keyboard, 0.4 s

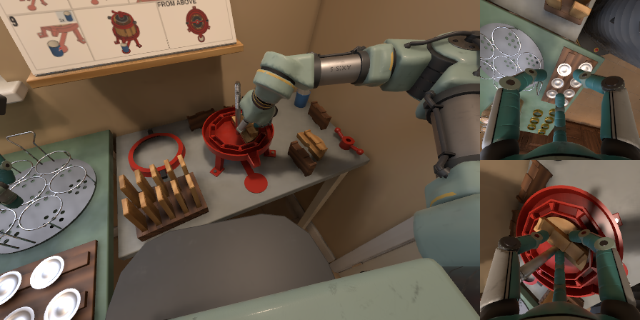R 27 393 466, -19 86 47, 32 50 -80, 37, tips 0 -29 146, 22 12 147, -22 12 147. L -364 255 137, 0 100 0, 97 0 -25, 48, tips 0 32 147, 27 -16 146, -27 -16 147. Base. Head -11 51. Camera 522, 0 78 63, 100 0 0

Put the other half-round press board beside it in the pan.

R> d9 r18 s9 k3 e5 j2 z5 index 2 2 0 middle -3 3 -1
